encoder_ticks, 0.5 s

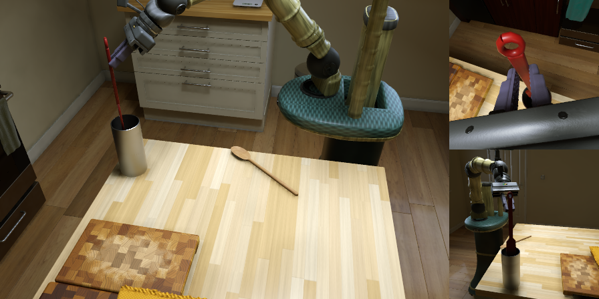R joints -23 34 32 66 136 -40 -145, 627 439 385, 67 38 -64, 50 -86 1, 16. Torso joints 685. Camera 139 1347 874, 16 -76 -63, -98 -20 -1
1785,2433,2410,2797,3594,1596,403,16,685

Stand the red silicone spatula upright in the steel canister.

1762,2501,2352,2868,3541,1687,480,0,687
